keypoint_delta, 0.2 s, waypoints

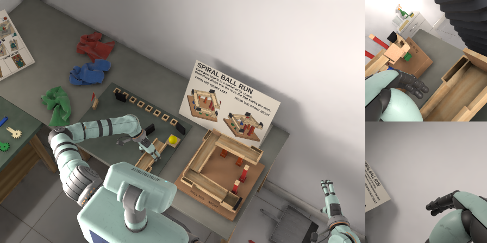R 486 1367 476, 2 82 58, 2 -58 82, 81, tips 13 -10 103, 18 89 104, 3 90 105. L -138 1715 789, 0 100 0, -84 0 54, 66, tips 13 0 104, 18 -78 105, 3 -79 105. Base. Camera 2501, 1 87 49, 100 -1 0

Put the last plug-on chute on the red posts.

R500500500t500500500i500500500m500500500 L500512499508501496492501506t500494500i500506500m500505500 B500500500
